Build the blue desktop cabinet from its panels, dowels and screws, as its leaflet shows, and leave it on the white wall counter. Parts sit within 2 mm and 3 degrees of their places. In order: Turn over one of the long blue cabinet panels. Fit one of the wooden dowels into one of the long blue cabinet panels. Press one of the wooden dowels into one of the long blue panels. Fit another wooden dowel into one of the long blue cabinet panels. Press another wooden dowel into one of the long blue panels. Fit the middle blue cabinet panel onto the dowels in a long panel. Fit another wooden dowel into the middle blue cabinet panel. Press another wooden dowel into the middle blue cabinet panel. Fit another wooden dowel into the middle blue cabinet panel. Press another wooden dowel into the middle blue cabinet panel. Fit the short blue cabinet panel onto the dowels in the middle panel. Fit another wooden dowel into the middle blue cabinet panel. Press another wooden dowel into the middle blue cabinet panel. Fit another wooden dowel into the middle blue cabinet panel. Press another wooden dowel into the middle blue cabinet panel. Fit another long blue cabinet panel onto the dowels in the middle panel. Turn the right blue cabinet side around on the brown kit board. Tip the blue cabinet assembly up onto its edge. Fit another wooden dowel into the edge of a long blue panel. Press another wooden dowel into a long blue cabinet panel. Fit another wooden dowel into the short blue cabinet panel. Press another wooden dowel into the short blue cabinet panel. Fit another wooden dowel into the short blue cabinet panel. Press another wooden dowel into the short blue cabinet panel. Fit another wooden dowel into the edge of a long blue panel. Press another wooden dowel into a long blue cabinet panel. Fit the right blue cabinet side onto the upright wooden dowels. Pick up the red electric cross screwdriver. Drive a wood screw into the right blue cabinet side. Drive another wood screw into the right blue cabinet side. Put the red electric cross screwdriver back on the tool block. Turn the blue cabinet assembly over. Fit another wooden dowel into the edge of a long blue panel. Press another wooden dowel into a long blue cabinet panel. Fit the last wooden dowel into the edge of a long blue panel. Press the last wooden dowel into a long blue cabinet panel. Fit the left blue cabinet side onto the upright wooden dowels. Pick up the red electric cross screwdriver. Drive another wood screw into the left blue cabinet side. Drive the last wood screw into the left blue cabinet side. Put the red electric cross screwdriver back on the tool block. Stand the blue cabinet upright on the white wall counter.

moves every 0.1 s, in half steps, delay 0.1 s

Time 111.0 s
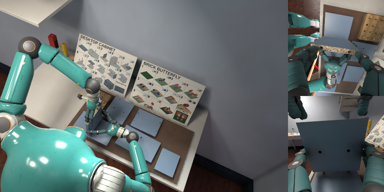C554 R469792414408499539539500592126t500419642i512570647m488571647e542798319 L469772413500600500530500595100t500559646i512442646m488442647e405679431

hold
hold
R498506499 L502504501
R498510499 L500508500
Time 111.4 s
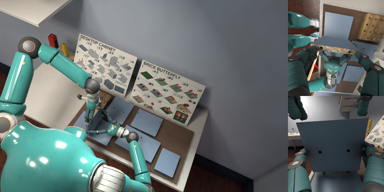C554 R469792414408499539539500592126t500419642i512570647m488571647e542798319 L469772413500600500530500595100t500559646i512442646m488442647e405679431

R500512500 L499512502
R500514500 L499512502
R498516499 L499512502
R498518499t500543509m500460505 L500514500
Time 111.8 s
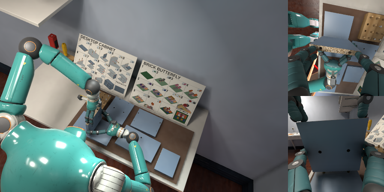C554 R469793414408498539539500592126t500419642i512570647m488571647e542798319 L469774413500600500530500595100t500559646i512442646m488442647e405680431

R498518499499500497500 L500518500
R498520499 L499520502i500500501
R498522499 L499522502t500499500
R498522499t500550509i500465505m500465505 L500526500
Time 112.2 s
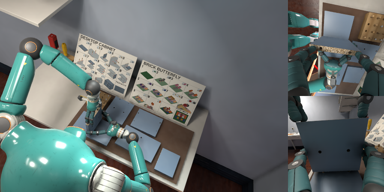C554 R469794414408499539539500592126t500419642i512570647m488571647e541799318 L469775413500600500530500595101t500559645i512442646m488442647e406681432

R498524499 L498528499
R498524499 L497530501498500499500i500500502
R498524499496500499500 L499528502495500503500
R498522499494500498500 L499526502492500504500i500500502
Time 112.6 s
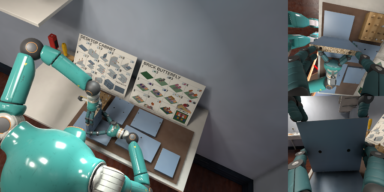C554 R469795414408498539539500592126t500419643i512571647m488571647e541799318 L469776413500600499530501595101t500560645i512442646m488442647e406682432

R498520499499500496500e483512493 L498526499503500499500
R498520499504500495500e472520489 L497526497511500493500e511488491
R500520500499500497500 L498526499501500498500t500499501
R499520502494500500500 L499526502491498503500t500500501i500502502
